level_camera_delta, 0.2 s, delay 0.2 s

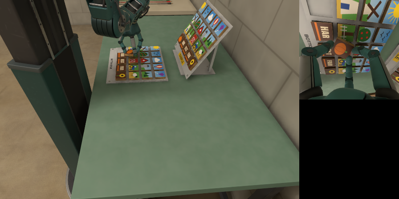R -70 498 869, 14 99 -4, 93 -14 -33, 42, tips 0 -52 154, 15 9 151, -16 9 152. Base. Camera 1378, 1 69 72, 100 -1 0

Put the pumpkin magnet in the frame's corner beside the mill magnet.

R452511585494459499485t500506500i500500500m500499500
